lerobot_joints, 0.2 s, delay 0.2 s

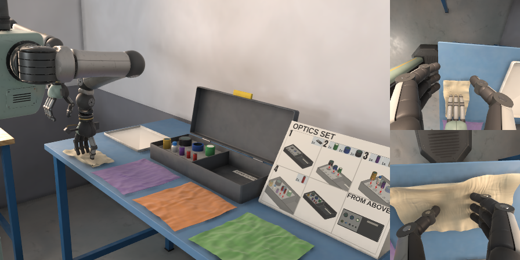R joints 87 2 -111 106 -68 -8 103, 366 51 18, -1 3 -100, 1 100 3, 59, tips 0 -39 145, 23 37 147, 0 38 147, -23 38 147. L joints 112 61 -117 139 -77 1 -18, 359 271 141, 0 0 -100, 100 -5 0, 58, tips 0 39 145, 23 -37 146, 0 -37 147, -23 -37 147. Torso joints 792. Base. Camera -426 -1441 647, 66 69 -30, 73 -69 2
{"right_j1.pos": 87.4, "right_j2.pos": 2.0, "right_j3.pos": -111.4, "right_j4.pos": 105.6, "right_j5.pos": -68.1, "right_j6.pos": -8.3, "right_j7.pos": 102.8, "right_grip.pos": 47, "right_thumb_x.pos": 0.0, "right_thumb_y.pos": -39.0, "right_thumb_z.pos": 144.6, "right_index_x.pos": 23.0, "right_index_y.pos": 37.5, "right_index_z.pos": 146.7, "right_middle_x.pos": 0.0, "right_middle_y.pos": 37.5, "right_middle_z.pos": 146.7, "right_ring_x.pos": -23.0, "right_ring_y.pos": 38.0, "right_ring_z.pos": 146.8, "left_j1.pos": 111.8, "left_j2.pos": 60.9, "left_j3.pos": -117.0, "left_j4.pos": 138.6, "left_j5.pos": -77.0, "left_j6.pos": 1.3, "left_j7.pos": -17.7, "left_grip.pos": 46, "left_thumb_x.pos": 0.0, "left_thumb_y.pos": 39.1, "left_thumb_z.pos": 144.8, "left_index_x.pos": 23.0, "left_index_y.pos": -37.0, "left_index_z.pos": 146.5, "left_middle_x.pos": 0.0, "left_middle_y.pos": -37.1, "left_middle_z.pos": 146.6, "left_ring_x.pos": -23.0, "left_ring_y.pos": -37.4, "left_ring_z.pos": 146.6, "t1.pos": 791.5, "forward.pos": 0.0, "left.pos": 0.0, "turn_left.pos": 0.0}

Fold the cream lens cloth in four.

{"right_j1.pos": 87.1, "right_j2.pos": 2.3, "right_j3.pos": -111.5, "right_j4.pos": 105.6, "right_j5.pos": -67.5, "right_j6.pos": -8.7, "right_j7.pos": 102.5, "right_grip.pos": 30, "right_thumb_x.pos": 0.0, "right_thumb_y.pos": -25.0, "right_thumb_z.pos": 142.6, "right_index_x.pos": 23.0, "right_index_y.pos": 30.7, "right_index_z.pos": 145.7, "right_middle_x.pos": 0.0, "right_middle_y.pos": 30.8, "right_middle_z.pos": 145.8, "right_ring_x.pos": -23.0, "right_ring_y.pos": 29.9, "right_ring_z.pos": 145.8, "left_j1.pos": 111.9, "left_j2.pos": 60.9, "left_j3.pos": -117.0, "left_j4.pos": 138.6, "left_j5.pos": -77.1, "left_j6.pos": 1.3, "left_j7.pos": -17.8, "left_grip.pos": 47, "left_thumb_x.pos": 0.0, "left_thumb_y.pos": 38.8, "left_thumb_z.pos": 144.9, "left_index_x.pos": 23.0, "left_index_y.pos": -37.4, "left_index_z.pos": 146.5, "left_middle_x.pos": 0.0, "left_middle_y.pos": -37.5, "left_middle_z.pos": 146.7, "left_ring_x.pos": -23.0, "left_ring_y.pos": -37.4, "left_ring_z.pos": 146.6, "t1.pos": 791.2, "forward.pos": -0.1, "left.pos": 0.1, "turn_left.pos": 0.0}
